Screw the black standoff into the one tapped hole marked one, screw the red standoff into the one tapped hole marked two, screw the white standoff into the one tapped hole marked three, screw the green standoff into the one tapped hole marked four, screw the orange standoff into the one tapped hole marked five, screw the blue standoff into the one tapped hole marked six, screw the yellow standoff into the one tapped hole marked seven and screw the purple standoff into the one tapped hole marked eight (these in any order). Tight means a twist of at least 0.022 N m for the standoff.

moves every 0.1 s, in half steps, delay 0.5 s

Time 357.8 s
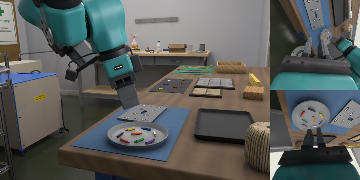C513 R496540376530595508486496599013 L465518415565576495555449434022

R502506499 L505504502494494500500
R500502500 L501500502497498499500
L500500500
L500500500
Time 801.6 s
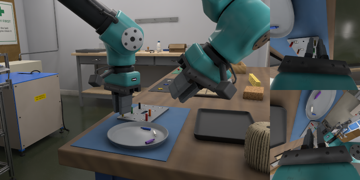C513 R520535377438573530422450462014 L488552408500600500424500564013

L500500500501394502500
L500500500501394502500
L500500500502394499500
L500500500502396499500
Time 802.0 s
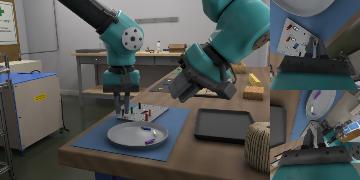C513 R520535377438573530422450462014 L488552408500600500400500501013

L500500500500394500500
L500500500500396500500
L500500500500396500500
L500500500500396500500
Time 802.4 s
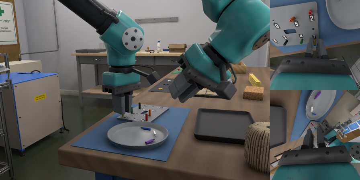C513 R520535377438573530422450462014 L488552408500600500430500429013

L500500500500394500500
L500500500500396500500
L500500500500394500500
L500500500500396500500
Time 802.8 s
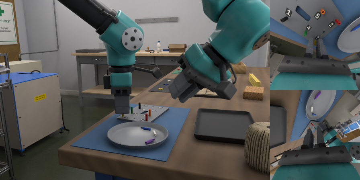C513 R520535377438573530422450462014 L488552408500600500502500400013

L500500500502396499500
L500500500502394499500
L500500500500396500500
L500500500500394500500
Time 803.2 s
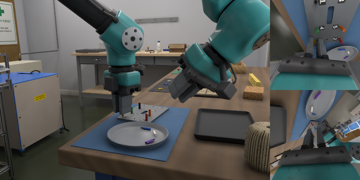C513 R520535377438573530422450462014 L488552408500600500579500439013

L500500500500394500500
L500500500500394500500
L500500500500396500500
L500500500500396500500
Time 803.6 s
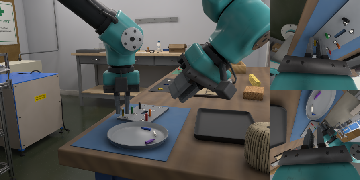C513 R520535377438573530422450462014 L488552408500600501599500514013

L500500500500414500500
L500500500500438500496
L500500500500478500500
L500500500500520500500
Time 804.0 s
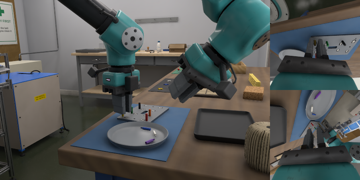C513 R520535377438573530422450462014 L488552408500600500559500581013

L500500500500560500500
L500500500500588500500
L500500500500602500497
L500500500500604500500
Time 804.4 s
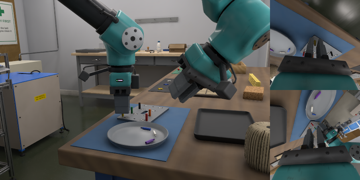C513 R520535377438573530422450462014 L488552408500600500499500600013

L500500500500604500500
L500500500500604500500
L500500500500604500500
L500500500498604501500
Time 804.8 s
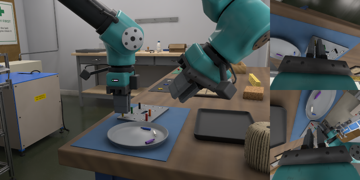C513 R520535377438573530422450462014 L488552408500600500536500593007

L500500500498604501500
L500500500500604500500
L500500500500606500500
L500500500500606500500
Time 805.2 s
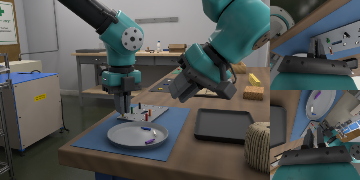C513 R520535377438573530422450462014 L488552408500600501592500539005

L500500500500606500500
L500500500500604500500
L500500500498604501500
L500500500498606501500
